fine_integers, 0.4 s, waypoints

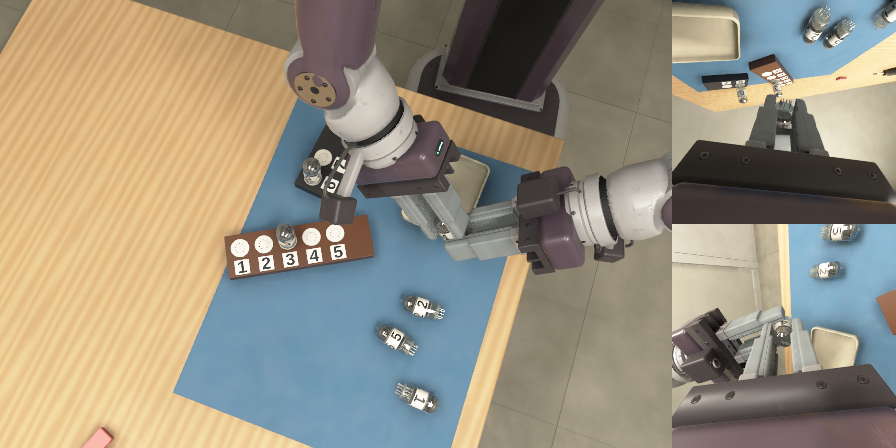R 486 -119 132, 28 62 -73, 5 -77 -63, 21. L 493 -97 114, 23 -79 -57, 94 2 35, 21. Camera 690 -184 756, -27 -7 -96, -24 97 -1
48594,-11921,13178,-24274,683,-3647,2069,49264,-9665,11372,16845,14450,-4735,2087

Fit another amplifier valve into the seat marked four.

48583,-11884,13202,-24263,673,-3663,0,49252,-9653,11371,16847,14449,-4731,4987
